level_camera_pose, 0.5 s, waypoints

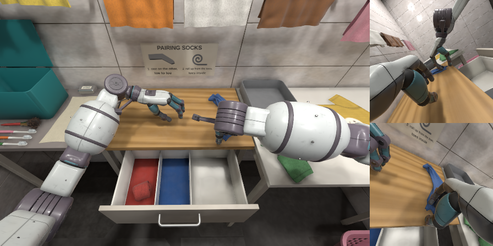R 150 545 423, 0 100 0, 39 0 92, 36, tips 21 30 153, 30 86 155, 6 86 155. L -47 510 499, 50 86 0, -86 50 0, 36, tips 21 -30 153, 30 -86 154, 6 -86 154. Base. Head 0 48. Camera 1409, 0 74 67, 100 0 0
R537636356500600500539500592036t500500500i500500500m500500500 L488628375550586500414550500036t500500500i500500500m500500500 B500500500 E500500

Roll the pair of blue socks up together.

R537637350502600508533492594036m501500500 L488627375550587500413550500036 E500499
